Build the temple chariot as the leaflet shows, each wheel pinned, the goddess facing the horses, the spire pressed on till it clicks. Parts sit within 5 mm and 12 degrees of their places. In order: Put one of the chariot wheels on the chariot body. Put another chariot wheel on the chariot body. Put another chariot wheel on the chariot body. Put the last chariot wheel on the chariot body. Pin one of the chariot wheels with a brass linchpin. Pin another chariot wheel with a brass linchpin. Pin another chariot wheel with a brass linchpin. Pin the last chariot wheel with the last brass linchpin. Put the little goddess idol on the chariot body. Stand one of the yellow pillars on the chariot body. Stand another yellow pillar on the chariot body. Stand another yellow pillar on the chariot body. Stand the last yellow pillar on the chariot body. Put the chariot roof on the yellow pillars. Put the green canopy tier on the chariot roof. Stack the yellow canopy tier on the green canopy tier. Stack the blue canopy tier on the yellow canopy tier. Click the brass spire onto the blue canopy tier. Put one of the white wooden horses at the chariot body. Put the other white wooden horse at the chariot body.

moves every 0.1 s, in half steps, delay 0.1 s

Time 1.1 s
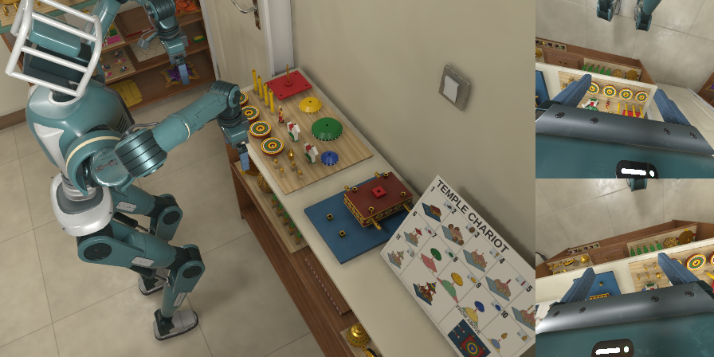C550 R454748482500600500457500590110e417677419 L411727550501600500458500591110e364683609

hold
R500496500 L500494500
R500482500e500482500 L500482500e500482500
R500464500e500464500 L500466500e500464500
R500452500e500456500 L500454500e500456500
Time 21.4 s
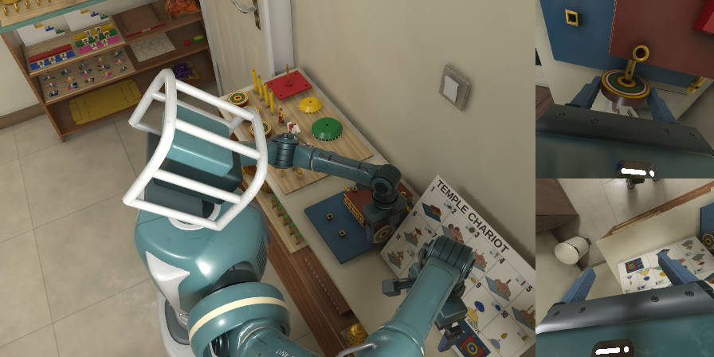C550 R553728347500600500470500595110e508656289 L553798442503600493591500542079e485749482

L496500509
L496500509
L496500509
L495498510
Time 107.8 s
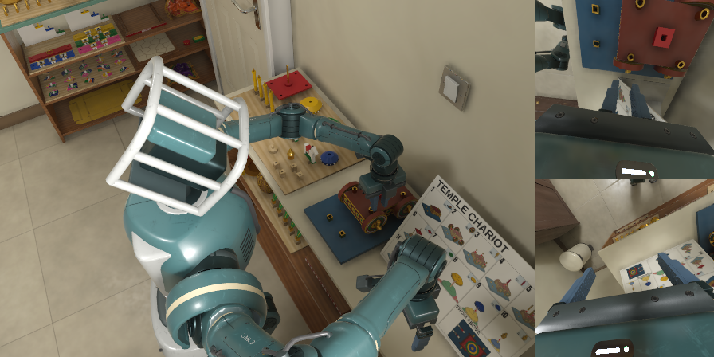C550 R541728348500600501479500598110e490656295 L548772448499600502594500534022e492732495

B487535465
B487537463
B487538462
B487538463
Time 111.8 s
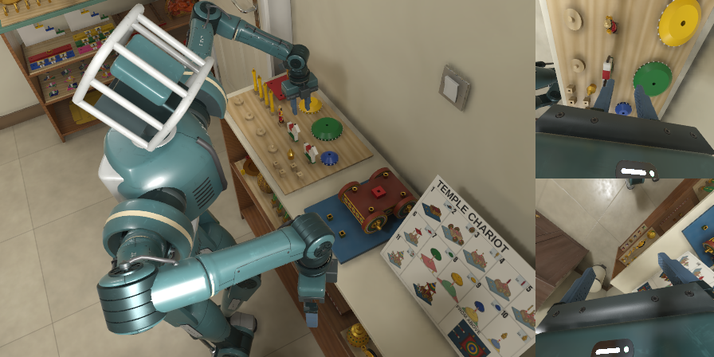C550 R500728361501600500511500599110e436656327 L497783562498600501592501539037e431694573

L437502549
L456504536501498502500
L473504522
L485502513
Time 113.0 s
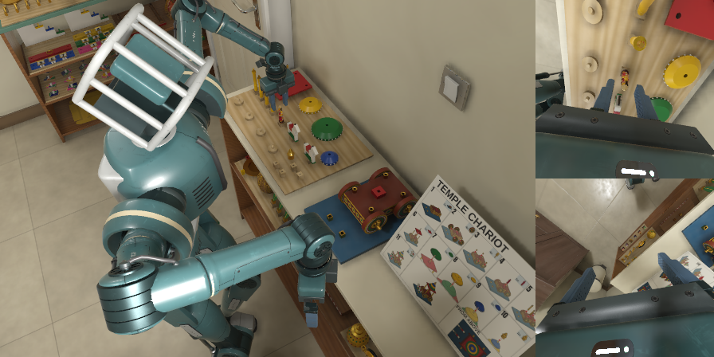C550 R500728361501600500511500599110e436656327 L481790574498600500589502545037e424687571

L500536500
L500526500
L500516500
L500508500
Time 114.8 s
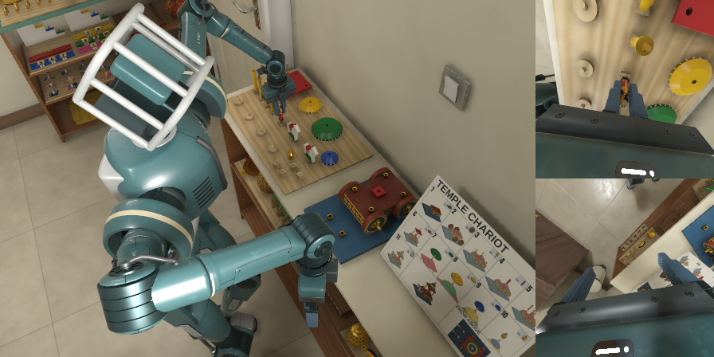C550 R500728361501600500511500599110e436656327 L481795574498600500590502544015e426690572

L551426467486494502500
L573428450480492502500
L587438435478494504500
L591452426481496506500
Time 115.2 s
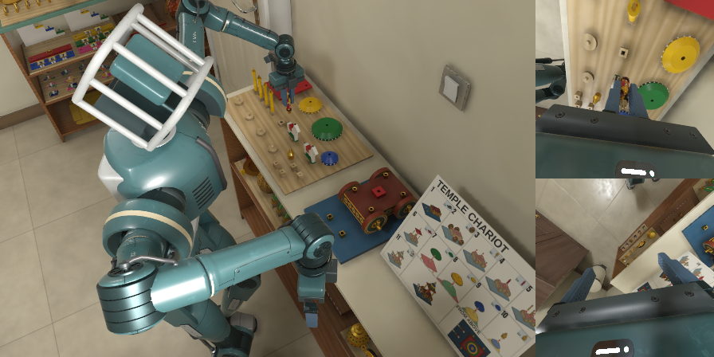C550 R500728361501600500511500599110e436656327 L491780568497600491587507548015e426690572

L591464420485496504500
L592470413487498504500
L584480409489500505500
L582486408493502506500
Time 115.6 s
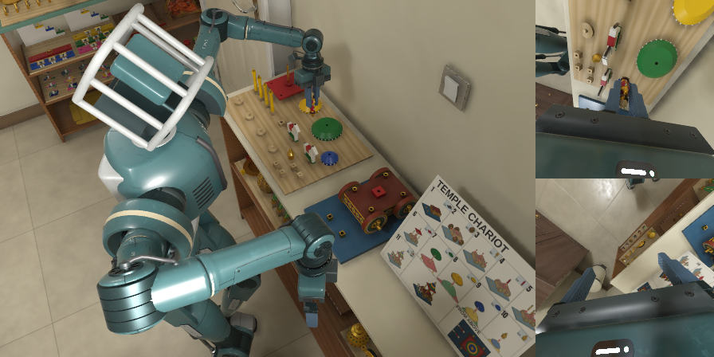C550 R500728361501600500511500599110e436656327 L511771550493598479586516549015e441705573

L578490403499504504500e602564462
L573494400502506501500e599550453
L570496395504506501500
L563502394506506500500
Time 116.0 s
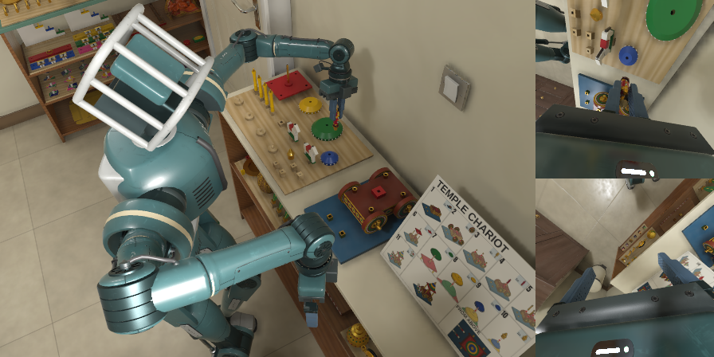C550 R500728361501600500511500599110e436656327 L529768529489597478587520546015e463720565

L559504394512506497500
L555506388515506496500
L551510388517504493500
L545512389518502491500
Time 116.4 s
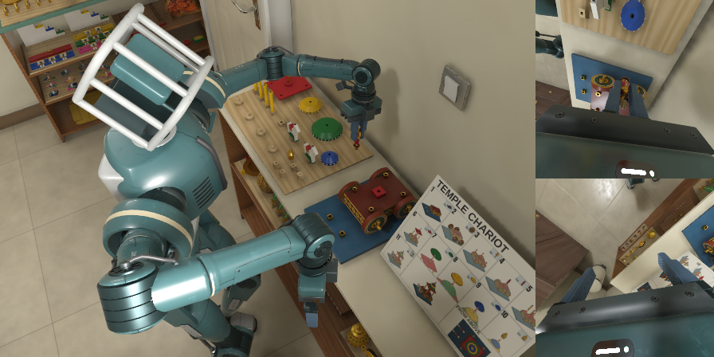C550 R500728361501600500511500599110e436656327 L542768506490599487589515544015e483726550

L537514391518502489500
L531514399516502489500
L523514421510500491500e534498438
L514510442
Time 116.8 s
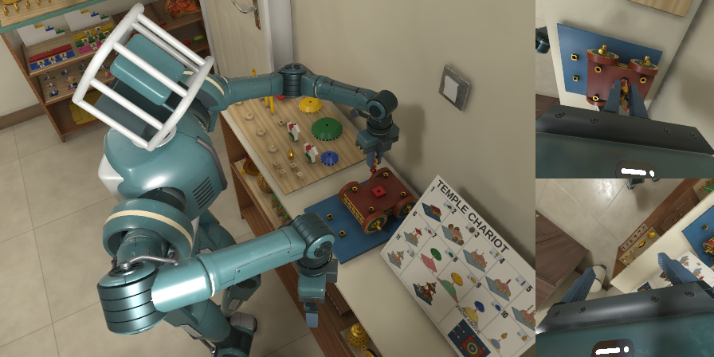C550 R500728361501600500511500599110e436656327 L551771482497600501590502543015e496728531

L508508464
L505504480500500500500
L502502491
hold
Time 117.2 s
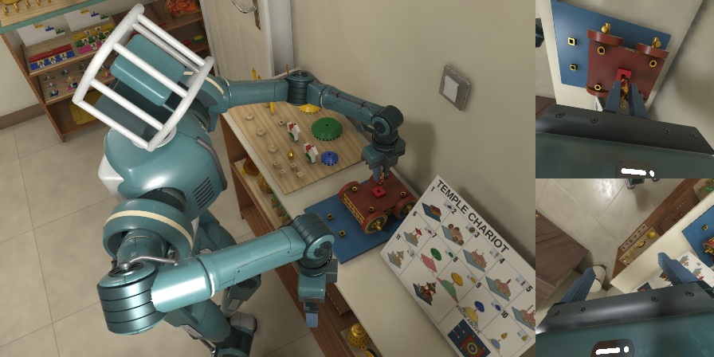C550 R500728361501600500511500599110e436656327 L553773474499600503590499544015e499728524

hold
L500502500
L500506500
L500508500499500502500
L501510502
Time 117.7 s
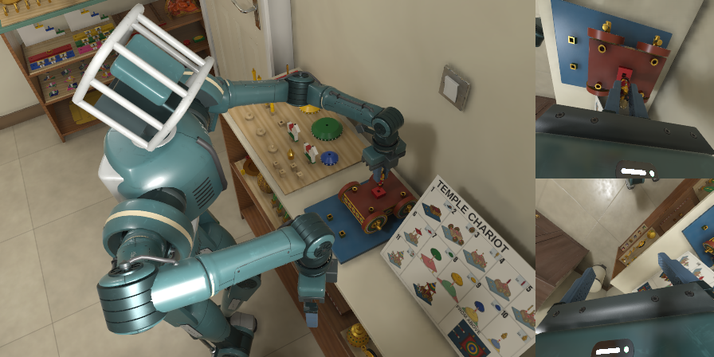C550 R500728361501600500511500599110e436656327 L553773473499600503590499544015e499728523

L500510500498500501500
L498512501498500501500
L498510501
L500510500
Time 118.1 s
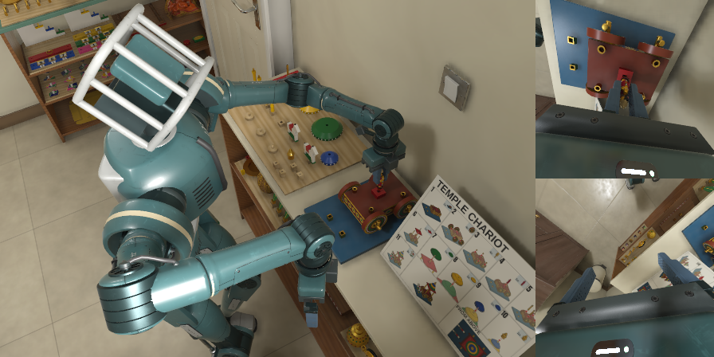C550 R500728361501600500511500599110e436656327 L553776473498600501590501544015e499729523

L500512500
L500512500
L500512500
L500510500
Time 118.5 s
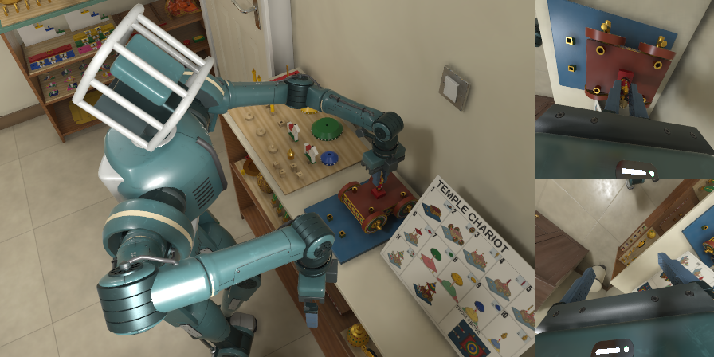C550 R500728361501600500511500599110e436656327 L553778473498600501590501544015e499730523

L500508500
hold
L500502500
hold
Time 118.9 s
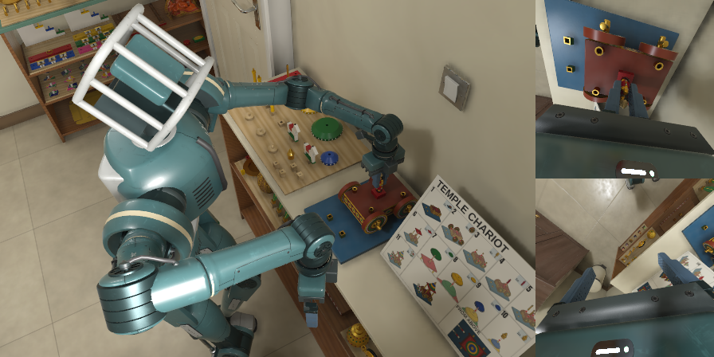C550 R500728361501600500511500599110e436656327 L553780473498600501590501544015e498731523

hold
L500502500500500500515
hold
hold
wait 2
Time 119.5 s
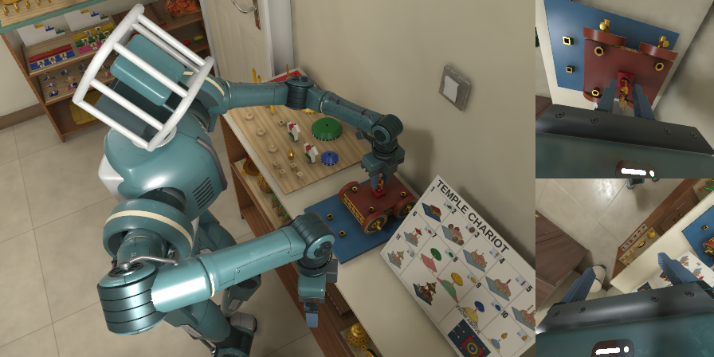C550 R500728361501600500511500599110e436656327 L553780473498600501590501544030e498731523

hold
L500486500
L500464500
L502446499
L502438499
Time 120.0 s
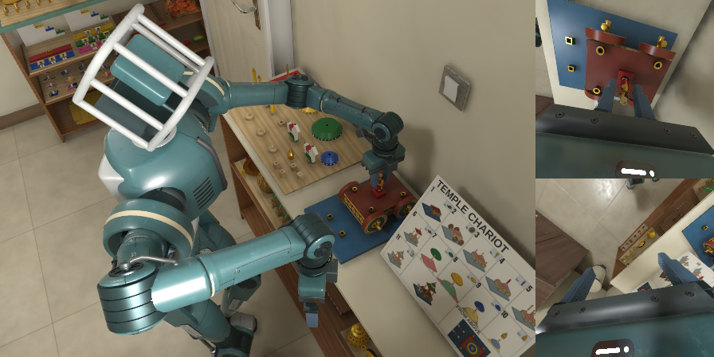C550 R500728361501600500511500599110e436656327 L553777473498600501590501544030e499730523

L499446504
L495466510
L481482528
L464492554
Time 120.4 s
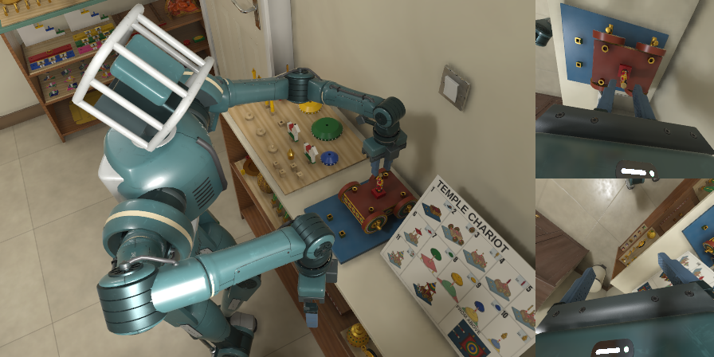C550 R500728361501600500511500599110e436656327 L553766474498600501590501544030e500726524

L448502580501496502500
L436506595500494500500e440500596
L432506603500494500504e426492603
L430508603500492500500
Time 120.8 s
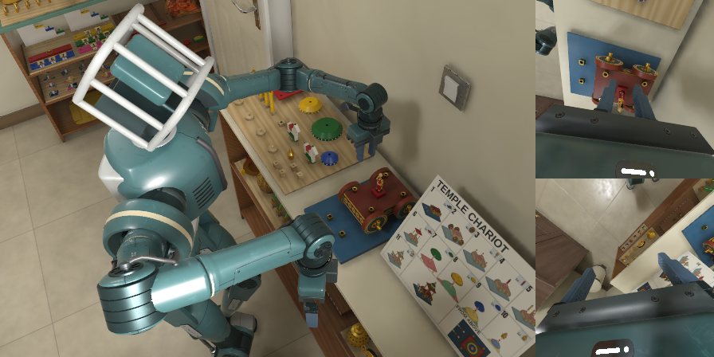C550 R500728361500600500511500599110e436656327 L542765490498600501589501546030e490726541

L428510604501492502500
L430510603501494502500
L430510605500494500500
L429510606500492500500
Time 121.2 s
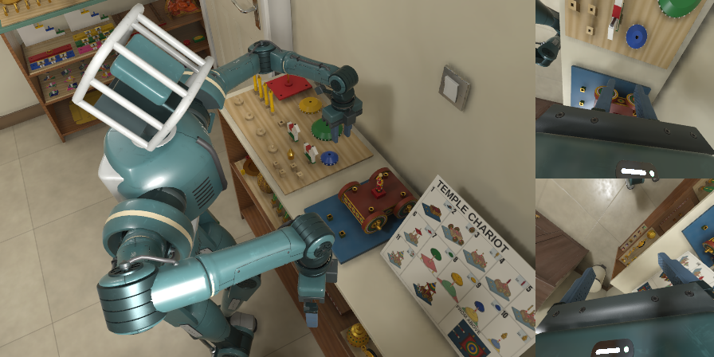C550 R500728361501600500511500599110e436656327 L527767512498600501586501550034e471723560

L430512603501492502500
L430512605501494502500
L432512605500494500500
L430512605502492499500
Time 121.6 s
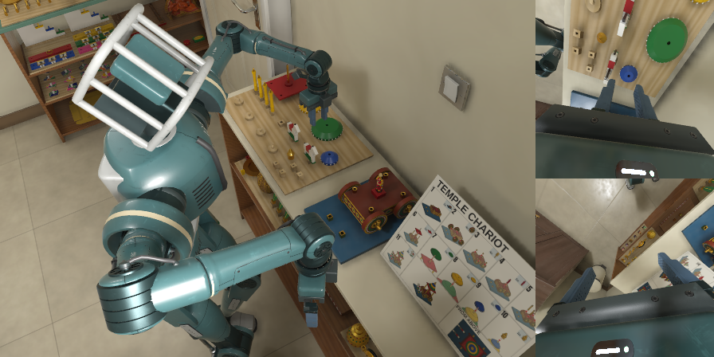C550 R500728361501600500511500599110e436656327 L511770535497600500583502555034e447710572

L430512603502492499500
L432512603500492500500e421438494
L432514605500492500500
L432514605500494500500
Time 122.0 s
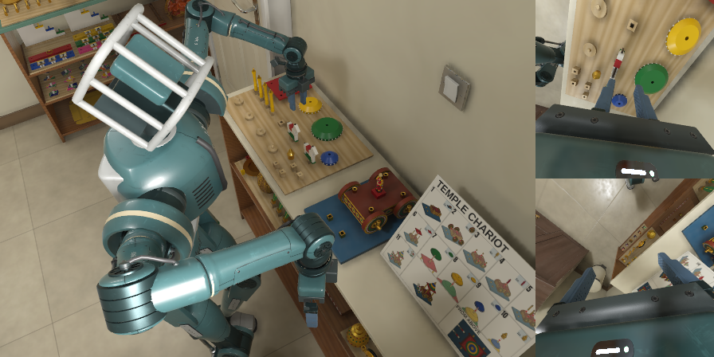C550 R500728361501600500511500599110e436656327 L496773558498600500580502560034e427693573

L432514605501494502500
L438514597501494502500
L447514582502494499500
L458510562
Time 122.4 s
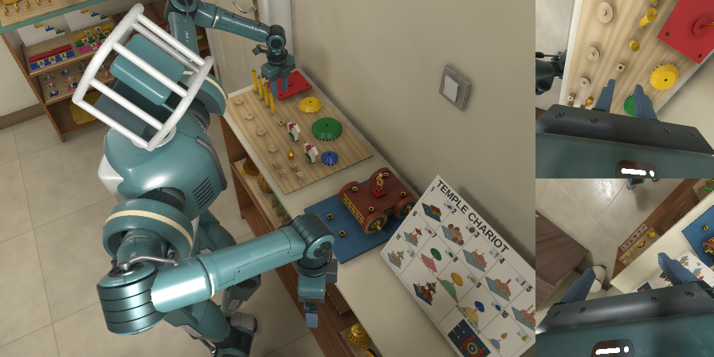C550 R500728361501600500511500599110e436656327 L481776580497600499577502564034e417686570

L474506541
L484504525
L493504510
hold
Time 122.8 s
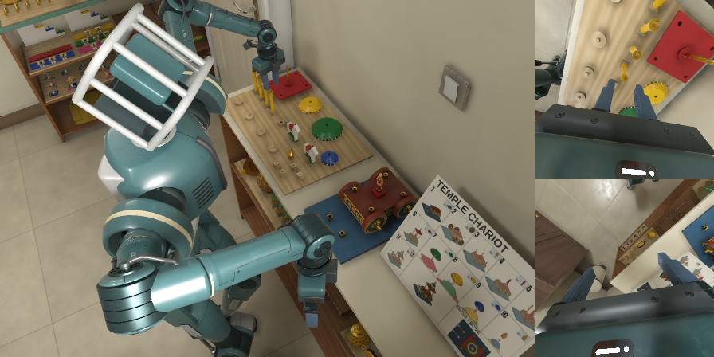C550 R500728361501600500511500599110e436656327 L474778590498600500576502565034e414684569

L500500500
hold
hold
L498516499
L495532497
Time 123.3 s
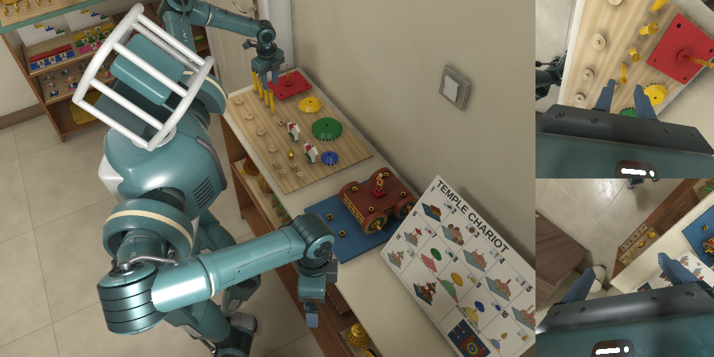C550 R500728361501600500511500599110e436656327 L474778590498600500576502565034e414684569

L495542497498498501500
L498542501
L500536500
L500524500
